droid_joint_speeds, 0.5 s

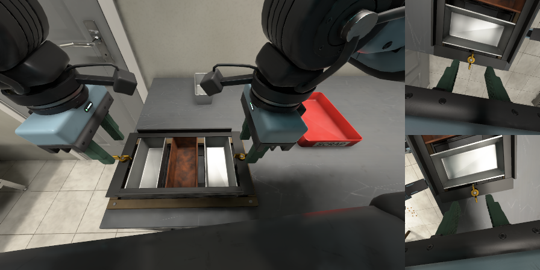R joints 153 36 -95 129 -62 85 5, 349 -118 126, -1 0 -100, 100 -9 -1, 46. L joints 151 44 -95 127 -65 89 -13, 377 160 127, 0 0 -100, -100 8 0, 46. Torso joints 330. Base. Head -6 53. Camera 212 -8 362, 60 -6 -80, -11 -99 0

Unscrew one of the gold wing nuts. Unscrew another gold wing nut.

[-0.14, 0.00, -0.10, 0.07, -0.21, -0.10, 0.03, 0.73, -0.15, 0.03, -0.08, 0.09, -0.20, -0.09, 0.02, 0.73, 0.000, 0.000, 0.000, 0.000, 0.00, 0.00]
